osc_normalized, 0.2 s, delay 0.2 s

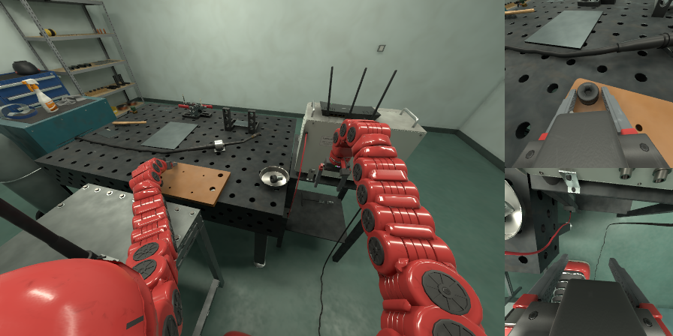R 717 -159 107, 0 0 -100, 0 -100 0, 80. L 747 649 34, 74 34 -58, 41 -91 0, 48. Camera 166 23 632, 73 19 -65, 25 -97 0

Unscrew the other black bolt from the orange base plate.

[0.009, 0.013, -0.003, 0.000, 0.000, 0.002, -1.00, -0.001, 0.008, -0.007, 0.002, 0.007, 0.306, 0.24]
